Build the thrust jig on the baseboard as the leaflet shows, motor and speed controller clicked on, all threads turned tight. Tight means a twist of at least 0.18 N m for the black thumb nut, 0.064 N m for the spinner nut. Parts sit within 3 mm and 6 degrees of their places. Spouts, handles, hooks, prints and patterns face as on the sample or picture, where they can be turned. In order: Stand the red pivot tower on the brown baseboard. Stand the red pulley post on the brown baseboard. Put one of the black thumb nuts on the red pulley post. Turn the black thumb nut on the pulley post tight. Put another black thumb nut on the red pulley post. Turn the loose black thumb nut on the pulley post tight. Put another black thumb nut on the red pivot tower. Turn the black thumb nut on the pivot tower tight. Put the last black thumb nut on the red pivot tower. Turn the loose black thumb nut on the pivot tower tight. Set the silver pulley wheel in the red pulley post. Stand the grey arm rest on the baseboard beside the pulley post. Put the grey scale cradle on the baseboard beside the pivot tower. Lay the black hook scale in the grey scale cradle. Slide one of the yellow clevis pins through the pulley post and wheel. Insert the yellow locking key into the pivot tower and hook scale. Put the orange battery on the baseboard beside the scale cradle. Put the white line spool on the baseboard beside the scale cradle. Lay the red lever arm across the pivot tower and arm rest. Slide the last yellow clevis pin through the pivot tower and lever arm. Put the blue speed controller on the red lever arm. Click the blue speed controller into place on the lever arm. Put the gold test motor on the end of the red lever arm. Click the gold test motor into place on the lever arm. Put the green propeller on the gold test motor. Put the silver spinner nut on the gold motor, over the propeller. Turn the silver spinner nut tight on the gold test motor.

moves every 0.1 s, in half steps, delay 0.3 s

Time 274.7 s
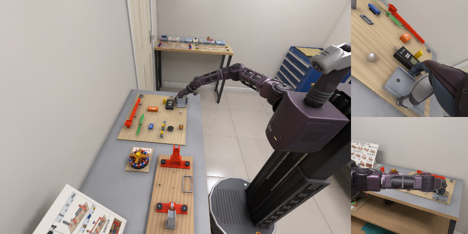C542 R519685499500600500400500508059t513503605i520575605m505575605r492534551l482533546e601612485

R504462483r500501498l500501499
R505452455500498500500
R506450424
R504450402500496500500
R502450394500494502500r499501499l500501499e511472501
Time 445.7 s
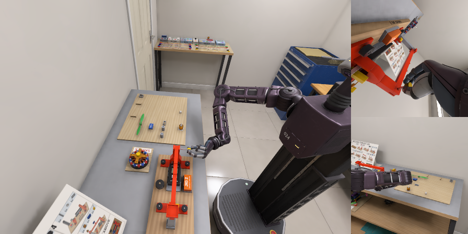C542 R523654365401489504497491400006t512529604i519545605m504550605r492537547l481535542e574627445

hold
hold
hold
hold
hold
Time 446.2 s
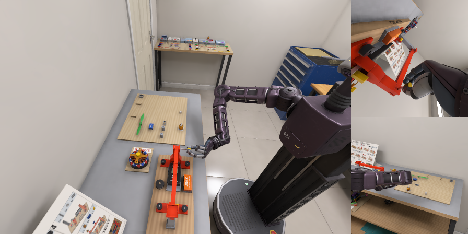C542 R523654365401489504497491400006t512529604i520544605m504550605r492537547l481535542e574627445

R500500498
R496500499500498500500
R496500499
R496498499
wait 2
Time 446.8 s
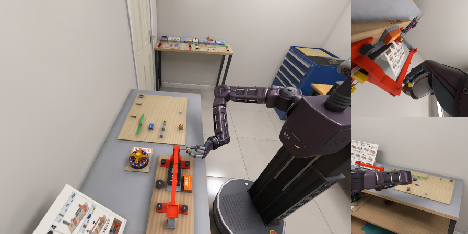C542 R522654365401489503498491400005t512529604i520544604m504550605r492537547l481535542e574627445

R501500498
hold
hold
R498498499
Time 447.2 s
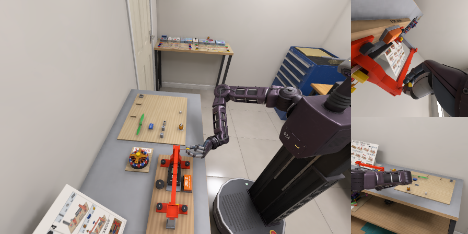C542 R522654365401489503498491400005t512529604i520544604m504550605r492537547l481535542e574627445

R494498500
R492498500i499500500m500490495
R493500498
R496500499
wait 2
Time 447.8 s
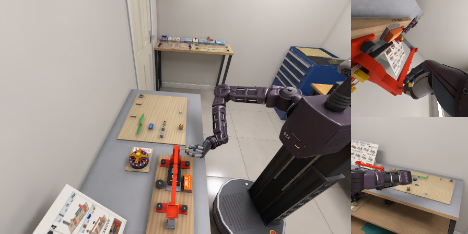C542 R520654365401489503498491400005t512529604i520544604m504550605r492537547l481535542e573627445

hold
hold
R496498499
R491498498
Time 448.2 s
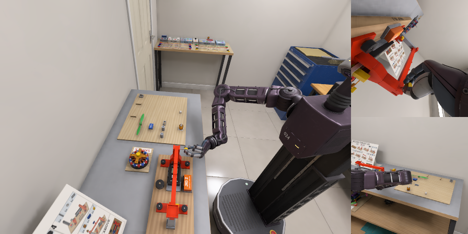C542 R519654366401489503498491400006t512529604i519544605m504550605r492537547l481535542e573627445

R487498499
R487500499
R487500499
R489500499
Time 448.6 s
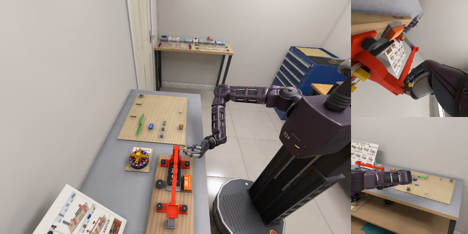C542 R518654366401489503498491400006t512529604i519544605m504550605r492537547l481535542e573627445

R493498498
hold
hold
hold
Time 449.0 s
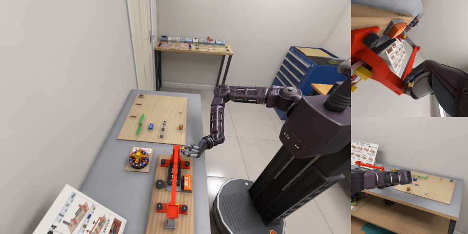C542 R516654366401489503498491400006t512529604i519544605m504550605r492537547l481535542e573626444

R498500499
R494500500
R491498498
R492498500
R492498500
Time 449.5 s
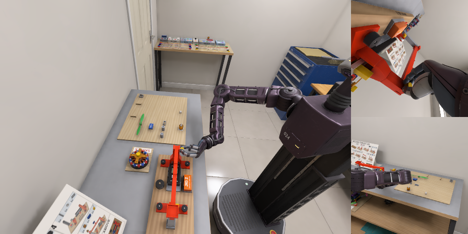C542 R515654366401489503498491400006t512529604i519544605m504550605r492537547l481535542e573626444

hold
hold
R496498501
R498498500
hold
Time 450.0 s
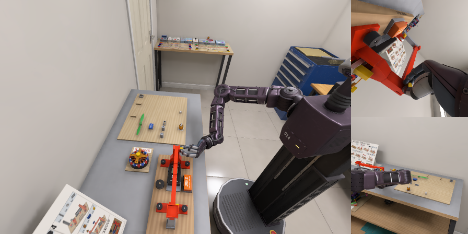C542 R514654366401489503498491400006t512528604i519544604m504549605r492537547l481535542e573626444

hold
Rt499508498i501500500m500493497
Rt500503499i501500500m500498499
Rt500499500i500501500m500501500
Rt500497500i499503500m500503500
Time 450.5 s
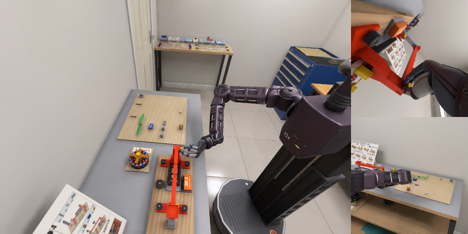C542 R515654366401489503498491400006t512528604i519544604m504549605r492537547l481535542e573626444

Rt500495500i500506500m500505500
Rt500491500i501515501m500508500r500498502l501498502
R500498498t501495500i501518501m501506500r500499503l501499504
Ri500518501r500498505
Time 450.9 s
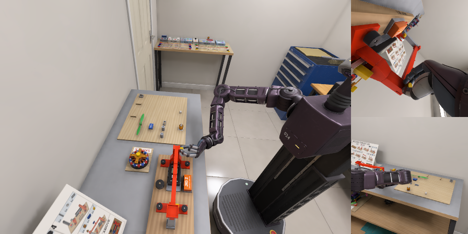C542 R514654366401489503498491400009t512527604i519544604m504551605r492537547l481535542e573626444

Ri500507501r500499503l500499505
Ri500498501r500498503
Rr500499503l500500503
Ri500496500r500500502
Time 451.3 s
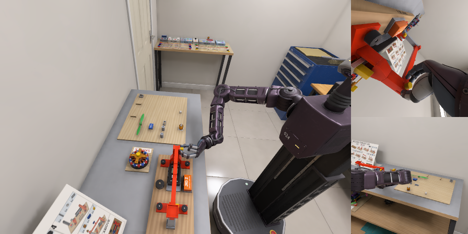C542 R514654366401489503498491400027t512520604i520561604m505559605r492535550l482534546e573626444

Rr500500502
hold
Rr500500501
hold
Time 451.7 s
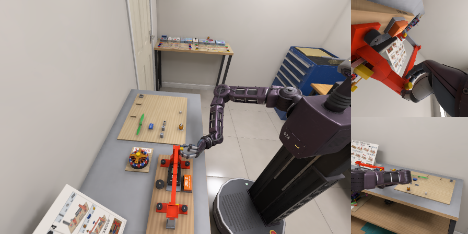C542 R514654366401489503498491400026t513520604i520559605m505559605r492533554l482533550e573626444

R504498499e498494500
R508494500e499490502
R510492500
hold
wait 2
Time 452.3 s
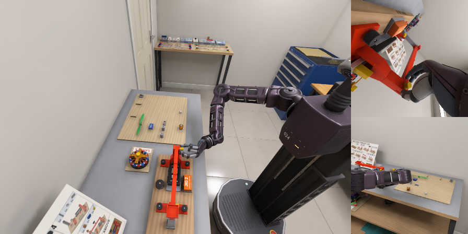C542 R515654366401489503498491400026t513520604i520559605m505559605r492533555l482533550e572625444

Rt500504500i500495500m500496500
hold
Ri500495500m500496500
Rt500503500i500495500m500496500
Ri500495500m500496500
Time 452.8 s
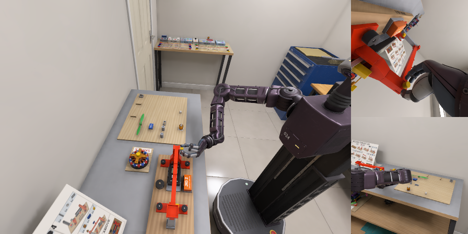C542 R515653366401489503498491400022t513522604i520556605m505557605r492533555l482533550e573625444

Rt500503500i500495500m500496500
Rt500503500i500495500m500495500
Rt500503500i500500499m500495500
Rt500499500i500501499m500495500
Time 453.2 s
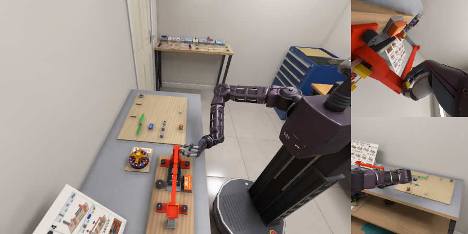C542 R515653366401489503498491400013t513525604i520550605m505552605r492533555l482533550e573625444

Rt500504499i499496499m500499499
Rt501512496i499492498m500496497r500501498l501500498
Rr500500497
Rt501513496i499492498m500494497
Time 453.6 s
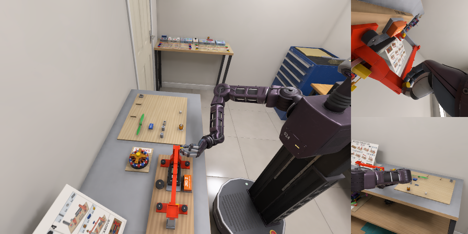C542 R515653366401489503498491400011t513526604i520550605m505548606r492533555l482533550e573625444

Rt501513496i498492497r500500498l500500498
Rm499493497r500500498
Ri498492497r500500498l500500498
Rt502514495r500500498l500500498
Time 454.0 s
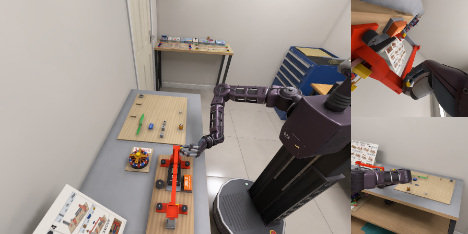C542 R515653366401489503498491400007t513528604i521547605m506549605r492533553l483533548e573625444

Rr500500498
Rt502515495i498492497r500500498l500501498
R500498498i498491497r500501498
R498498499m500492496
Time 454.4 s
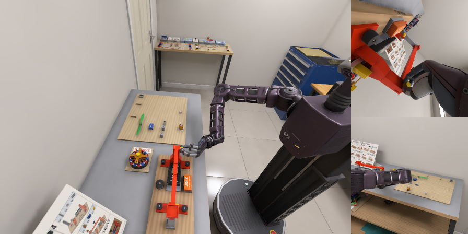C542 R515653366401489503498491400007t513528604i520547605m505548605r492533550l482533545e573625444

R496498499t502515494l500501499
R496500499t502516494i497491496r499501499
Rt502518493i497490496m500491496
hold
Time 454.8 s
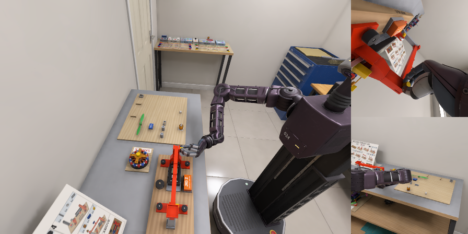C542 R515653366401489503498491400006t513529604i521547605m505548605r492534548l482534544e573625444

Rr500501499
hold
hold
Rt501509497i499495498m500495498
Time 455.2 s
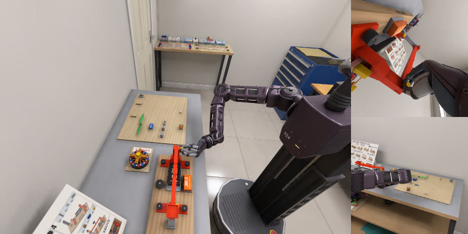C542 R515653366401489503498491400006t513529604i520546605m505548605r491535547l482535543e573625444

Rt500499500i499500500m500499500
Rt500498500i500502500m500502500
Rt500496500i500505500m500504500
Rt500492500i501513500m500510500r500499502l500500501
Ri501514500m500510499r500499503l500500503
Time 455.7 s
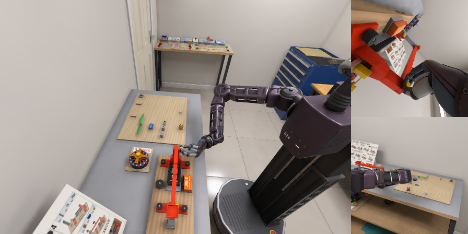C542 R515653366401489503498491400008t512527604i520547605m505549605r492536547l482535543e573625444

Rt500496500i500515500m500506499r500497504l500498504
Ri499507500m500502500r500499505l500499502
Ri499499501m500499501l501498503
Rr500500502l501499503
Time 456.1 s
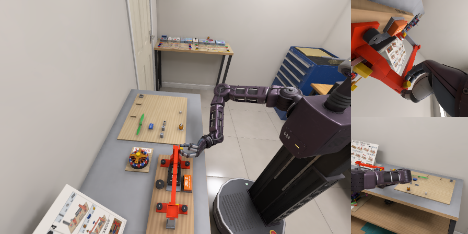C542 R514653366401489503498491400026t512520604i521558605m505559605r492535549l482535545e573625444

Rr500500502
Ri500498500
Rl500500501
R506498499r500500501
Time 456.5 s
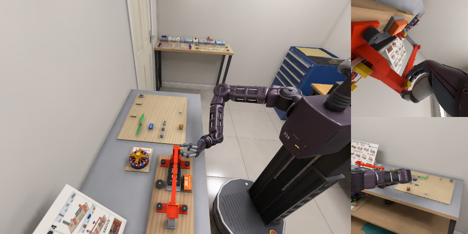C542 R514653366401489503498491400027t512519604i520560606m505559606r492533553l482533549e572625444

R522498497
R537500501501502498500
R543502516500504492500
R537504534500508484500
R530506546498514476500
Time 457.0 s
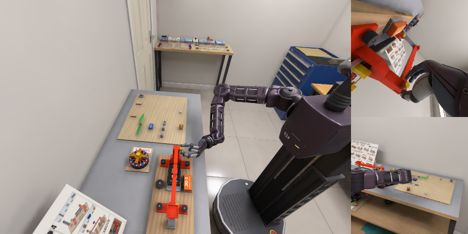C542 R516653366401489503498491400027t512519604i520559606m505558606r492533555l482533550e573625445

R522506548497518472500
R516504546496522468500e513478526
R510502539496522468500e507474519
R501502531494522468500
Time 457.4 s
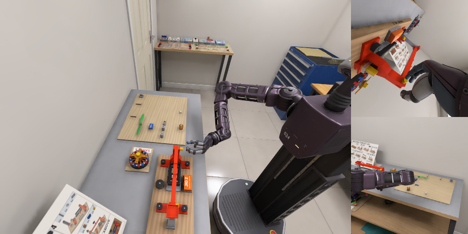C542 R523655373401501510490491401027t512519604i520559606m505558606r492533555l482533550e576625450

R496500526492522469500
R491498523490524469500
R486496520491524471500
R481494515489524472500
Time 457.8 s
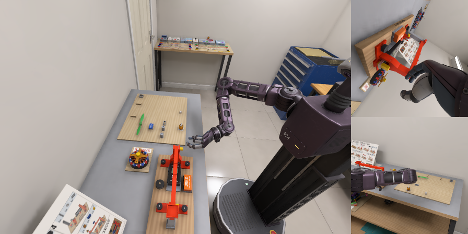C542 R524656381406523524474491404027t512519604i520559606m505558606r492533555l482533550e578620454

R474490513489524472500
R468490510487524472500
R463488507487524472500
R456486507485524475500
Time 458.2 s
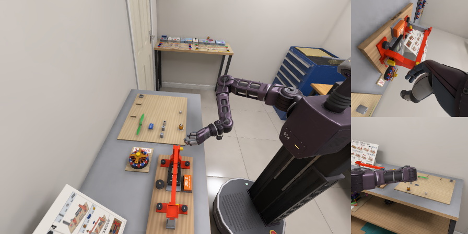C542 R522656386417543536457492410027t512519604i520559606m505558606r492533555l482533550e577617454

R452484506484524477500e483470480
R454486505485520481500e485474481
R460486506488516486500e491484488
R478490503
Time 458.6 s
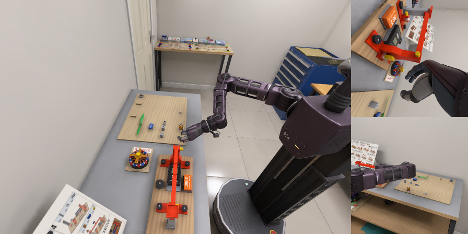C542 R514655388433561543441493419027t512519604i520559606m505558606r492533555l482533550e574613451

hold
R502500500500500500500
hold
hold
